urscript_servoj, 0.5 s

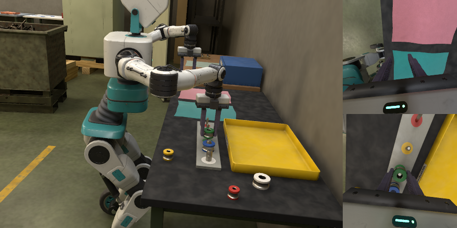R joints 97 69 -97 118 -88 88 -41, 393 -310 51, 1 0 -100, 100 0 1, 43. L joints 108 60 -90 123 -73 98 -26, 360 241 152, 0 0 -100, 100 0 0, 55. Torso joints 281. Base. Camera 122 -1426 567, 9 93 -36, 100 -7 7
servoj([1.6920, 1.2030, -1.6963, 2.0606, -1.5408, 1.5342, -0.7202]) # right
rq_move(169) # right
servoj([1.8931, 1.0468, -1.5657, 2.1463, -1.2799, 1.7169, -0.4481]) # left
rq_move(146) # left
set_torso([0.281])
set_base([0.000, 0.000, 0.0000])

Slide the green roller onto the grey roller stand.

servoj([1.6660, 1.2022, -1.7073, 2.0606, -1.5657, 1.5078, -0.7185]) # right
rq_move(189) # right
set_base([0.000, 0.000, 0.0005])
